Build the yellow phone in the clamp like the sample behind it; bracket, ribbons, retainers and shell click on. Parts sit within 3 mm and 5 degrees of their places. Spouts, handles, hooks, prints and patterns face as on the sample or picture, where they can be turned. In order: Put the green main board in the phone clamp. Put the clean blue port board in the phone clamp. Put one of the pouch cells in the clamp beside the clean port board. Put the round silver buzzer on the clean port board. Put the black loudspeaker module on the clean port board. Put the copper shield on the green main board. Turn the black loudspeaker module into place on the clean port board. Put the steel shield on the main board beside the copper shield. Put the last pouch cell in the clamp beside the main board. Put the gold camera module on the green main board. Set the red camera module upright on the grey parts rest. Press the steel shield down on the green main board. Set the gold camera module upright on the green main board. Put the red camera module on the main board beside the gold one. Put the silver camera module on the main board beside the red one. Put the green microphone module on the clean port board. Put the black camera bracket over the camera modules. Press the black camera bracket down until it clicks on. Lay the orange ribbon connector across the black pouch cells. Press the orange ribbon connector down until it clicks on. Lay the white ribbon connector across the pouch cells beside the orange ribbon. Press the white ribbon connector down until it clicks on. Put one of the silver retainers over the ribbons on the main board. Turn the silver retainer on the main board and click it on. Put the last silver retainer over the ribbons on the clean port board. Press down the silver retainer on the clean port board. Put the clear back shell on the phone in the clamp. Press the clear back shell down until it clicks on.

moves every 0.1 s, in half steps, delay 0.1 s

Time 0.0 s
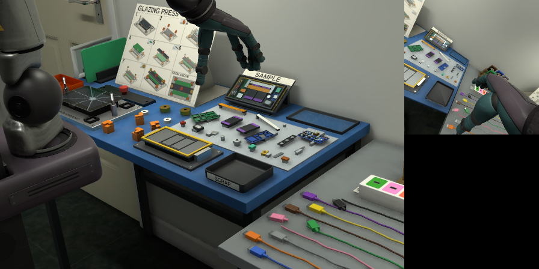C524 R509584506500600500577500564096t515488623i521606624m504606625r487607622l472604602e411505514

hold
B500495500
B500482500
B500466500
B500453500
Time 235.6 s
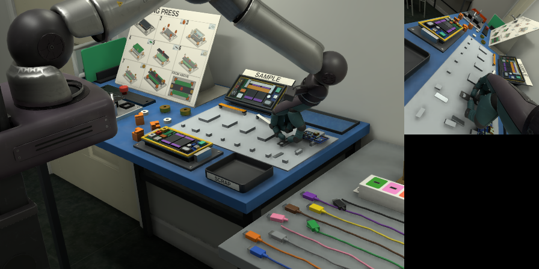C524 R544653565499600496434502575002t518534606i518559608m507544574r490540566l478539559e498546545

Rt501504499i501496499m500500497r500500497
R496494499m500500497r500500497l501501497
R494486500m500500497
R480478502501498498500m500500497r500500497
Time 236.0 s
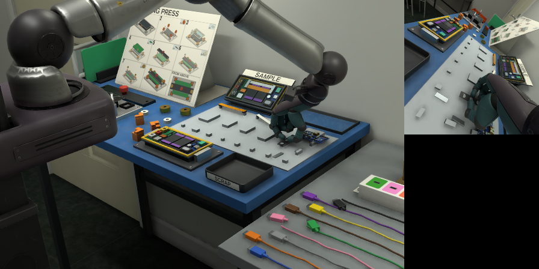C524 R544653565499600496434502575002t518534606i519558608m507544570r490540562l479539556e498546545

R464470504t500504498m500500497r500501497l500501498
R438466508
R412466514i500497499m500500497
R390468516498500499500
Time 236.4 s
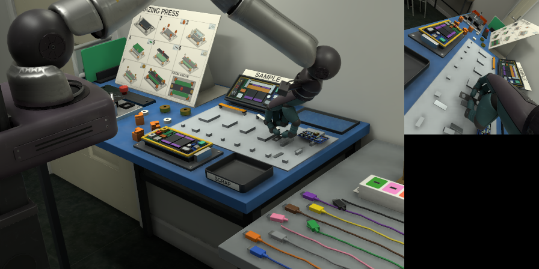C524 R540649565499600497433502574002t518534607i519557608m507544566r490541559l479541553e494540547

R372474518m500501499r500501499l500501499
R364478520
R361484521498500499500e427428525
R361488521
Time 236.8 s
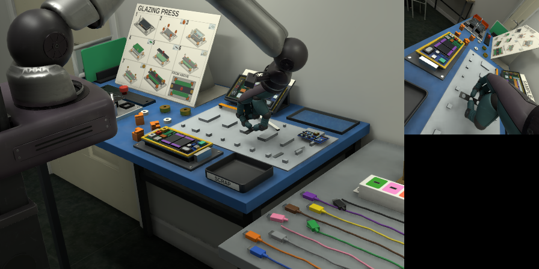C524 R521644568500600496433503574002t517534607i518557608m507544565r490542558l478541552e484527553

R361490521498500499500
R361492521
R359496520498500499500
R359498520
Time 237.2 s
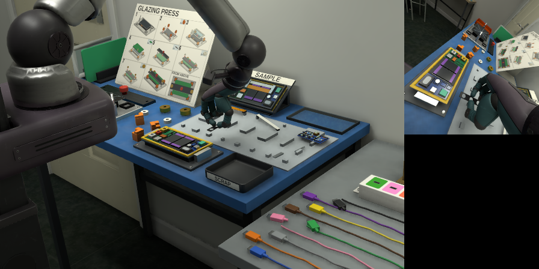C524 R499643572501600495433504574002t517534607i518557608m507545565r490542557l478542552e472517556

R359502520498500499500
R371504518
R385508514498500499500
R409508512
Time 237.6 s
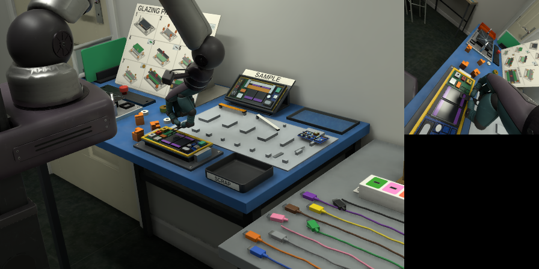C524 R477643576502600494433505574002t517534607i518557608m507545565r490542557l478542552e461510558

R432512508
R458510504
R478508501
R492502499
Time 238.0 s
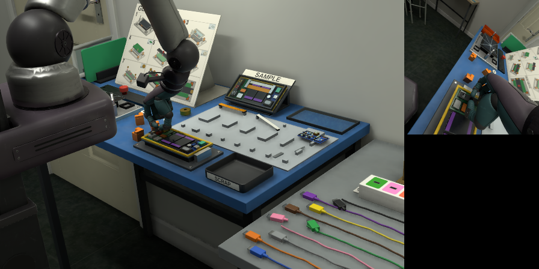C524 R464645578502600494433506574002t517534606i518557608m507545565r490542557l478542552e456509560

hold
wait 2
R503500499500502500500
R504502499500504500500
hold
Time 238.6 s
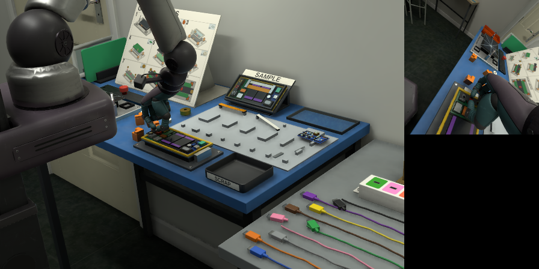C524 R463645578502600494434506575002t517534606i518557608m507545565r490542557l478542552e456509560

R503504499500504500500
R501504498
R499504497
R499504497
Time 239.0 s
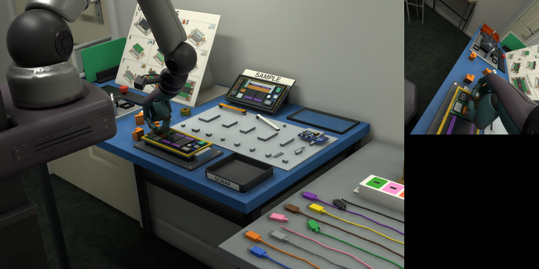C524 R463646578501600493435506576002t517534606i518557608m507545565r490542557l478542552e456510560

R499504497
hold
R501498498
hold
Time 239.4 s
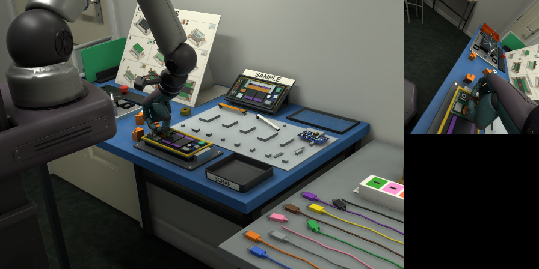C524 R463646578501600493435506576002t517534606i518557608m507545565r490542557l478542552e456510560

hold
hold
hold
hold
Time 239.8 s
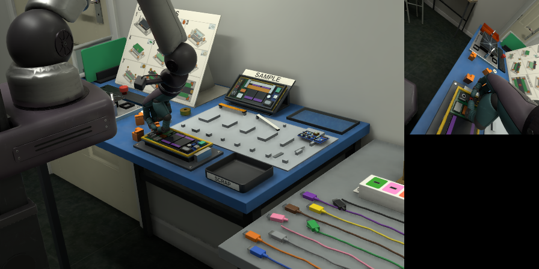C524 R463646578501600493435506576002t517534606i518557608m507545565r490542557l478542552e456510560

R499500497497500501500
R499500496494500504500t501503498i500498499
Rt501502498i500499499m500500501r500500501l501499501
Rt501501499m500499502r500500502l501499502
Rm500499503r500500503l501499503
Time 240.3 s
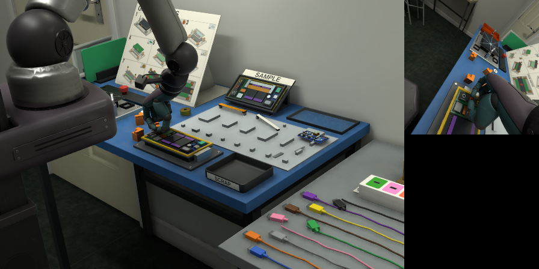C524 R463646578500600491435507576003t518534606i518558608m507545565r490542558l478541552e456510561

Ri500499500m500499503
Rm500500503r500499502l500499502
Rm500500503r500499502l500499502
Ri500499500m500500501r500500501l500500501
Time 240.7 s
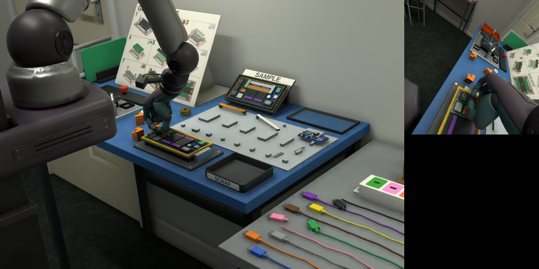C524 R463646578500600491435507576002t518534606i518558608m507543568r490541561l479540555e456510561

Rt500500501i500500499m500500498r500501499l500501499
Rt500498500i500502500m500500498
hold
hold
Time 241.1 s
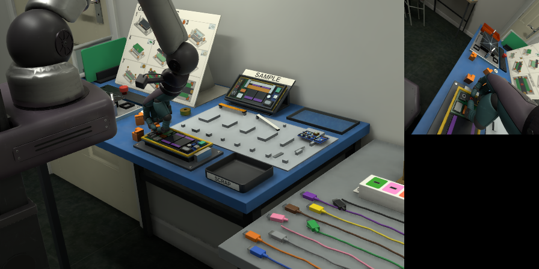C524 R463646578500600491435507576003t518534606i518559608m507544568r490542561l478541555e456510561

Ri500502500m500500503r500500502l500500501
Ri500501500m500500504l501498503
Rm499500505
Rr499500502l501499503
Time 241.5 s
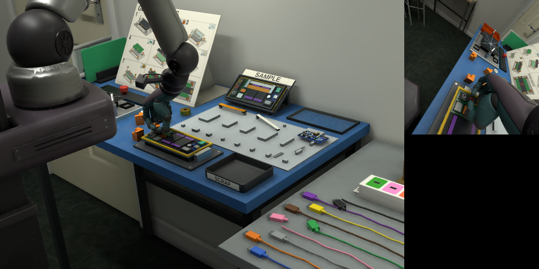C524 R463646578500600491435507576005t518532606i518561608m507543571r490542562l479540557e456510561

R501496498m500500502l500500502
R501492498504498501500r500500502
R503488499510496501500m500500501l500500501
R503490499512494502500r500499501
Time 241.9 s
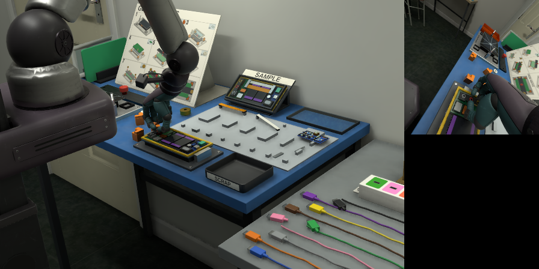C524 R463646578499600491435506576005t518532606i518561608m507543573r490542564l479539559e456510561

Rr500499501
R501496498t499500501
R499498497
hold
hold
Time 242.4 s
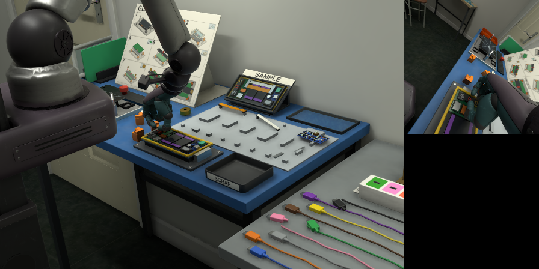C524 R464645578499600496433502574005t517532607i518561608m506543574r490541566l479539560e458510559

hold
hold
R501500496
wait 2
Rt500505500i500495500
R499500497502500501500
R499502496i500495500
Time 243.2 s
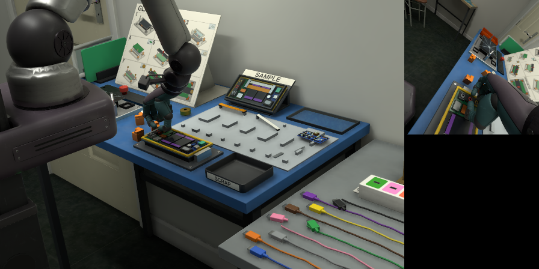C524 R464645578499600496433502574004t517533607i518560608m506543574r490541566l479539560e458510559

R499504496i501495500
R501506496i501495500
R501506498t500497499i500499499
R501508498t500501498i500497498m500500499l500500499
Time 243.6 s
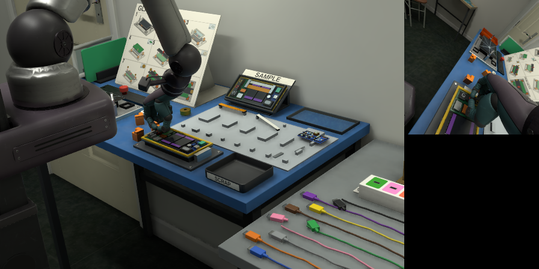C524 R464646578498600497433501574000t517537607i519554608m506543574r490541566l479539560e459511560

R501512498t501505497i501494497m500500497r500500497l500500498
R501514498t501508497i501492497l501500497
R501516498t501506498m500500497r500500497
R501518496m500500497r500500497l501501497
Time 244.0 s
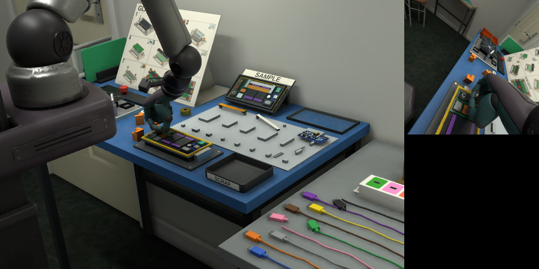C524 R463647578498600497433501574000t518539604i520551605m506543571r490541563l479539558e459511560

R502522494m500500497
R502526494m500500497r500500497l500500498
R502528494m500500497r500500497l500500498
R502532494
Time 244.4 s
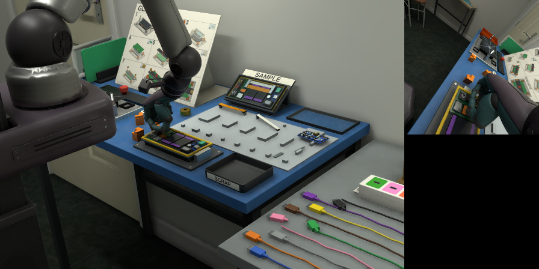C524 R463647579498600497433501574000t518539603i520550604m506543568r490541560l479540555e460512560

R503536492m500500497r500501497l500501498
R500500500500500500500
hold
Ri500496501m500501498r499501499l500501499
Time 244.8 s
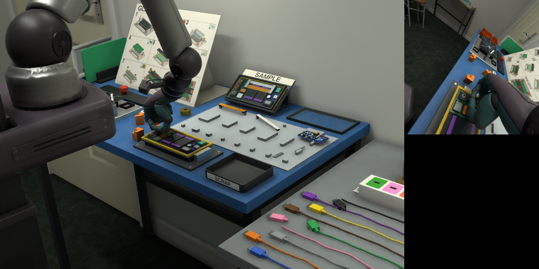C524 R463647579498600497433500574000t518538602i520550603m506543565r490541557l479540552e460512560

hold
Ri501496499r499501499l500501499
Rt501506498m500501500r500501499
hold
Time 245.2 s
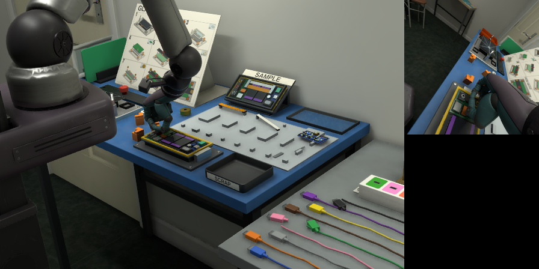C524 R463647579497600497433500574000t518538604i520549605m506544563r490542556l478541551e459512560

R501496496t500507498i500495498
R499486496
R499484496
R499486497
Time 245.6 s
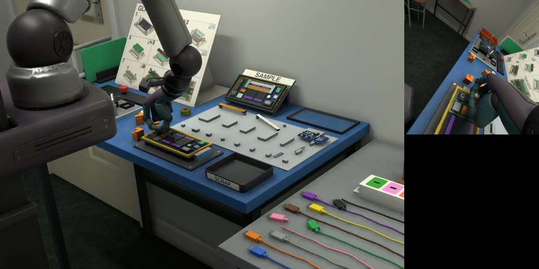C524 R464646579498600497433500574000t518539605i521549606m506545563r490543556l478542551e459511560

Rt501507497i500494497
hold
hold
R506494500502504501500i501495496
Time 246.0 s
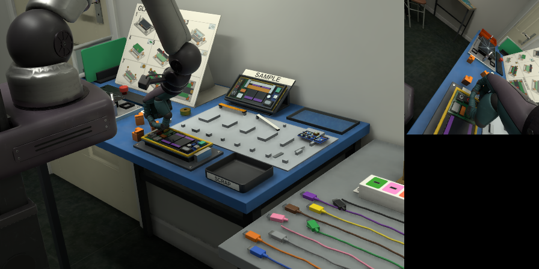C524 R463645579498600497433500574000t517539606i519550607m506545563r490543556l478542551e459510559

R511490504502508501500t501503498i500500498m500499503r500499502l500499501
R522488510504516499500t501497500i499507500m500499504r500498507l501499503
R533488516504524499500t501493501i499511501m500500507r500498506l501498508
R544490524506534500500i499509501m500500505
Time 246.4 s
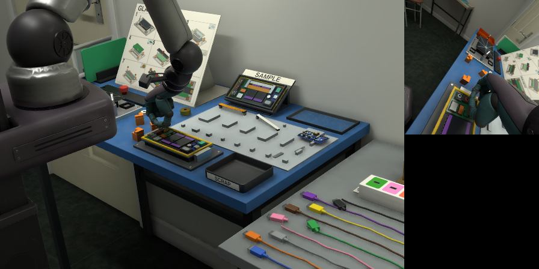C524 R465644580497600498436500577000t517540605i519552607m507544565r490541558l478541552e459509558

R553490529508540501500r500500502
R560492534509546499500m500500502r500500502
R564494535511548500500m500499504r500500502
R566496536511550500500r500500502
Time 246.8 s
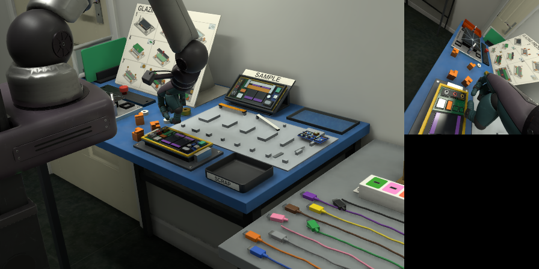C524 R473642585497600503453497588005t518533607i518561608m507544570r490540563l479539559e462509556

R568496535511550500500m500500502r500500502
R566498536511550500500m500500501r500500502
R566498536509550499500
R564500535509550499500e506514508
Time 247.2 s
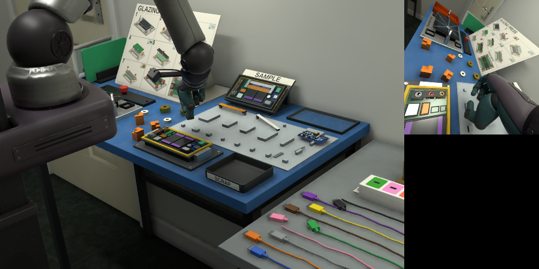C524 R484642591499600509479491597005t518533607i518561608m507543574r490540565l479539559e465510555

R566500536509550499500e502516513
R566502536511550500500
R566504536511550498500
R564506535511550498500
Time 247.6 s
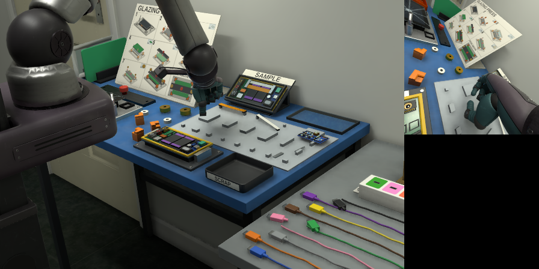C524 R494642598502599513507487599005t518533607i518561608m507543574r490540566l479540559e466512557

R564506535511550500500
R564508535509550499500
R566510536509550499500
R566512536509550499500
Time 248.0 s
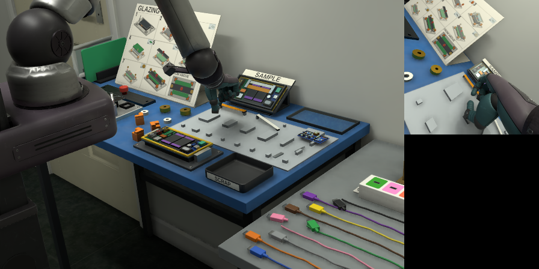C524 R505643604507598518534481592005t518533607i518561608m507543574r490540566l479540559e466515560

R563516537511550500500
R556518533509546499500
R548522527509538499500
R536524519505528498500
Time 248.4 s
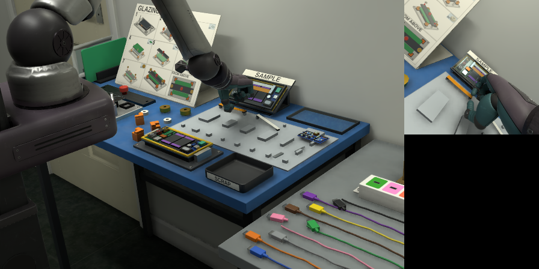C524 R516646610512597520558477578005t518533607i518561608m507543574r490540566l479540559e463521565

R523524512505520498500
R513518507
R506510502
hold
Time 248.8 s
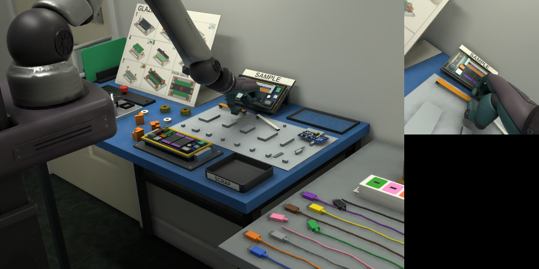C524 R521650613515597521567474569005t518533607i518561608m507543574r490540566l479540559e461528569

hold
hold
hold
R499502496
R499504496500502500500
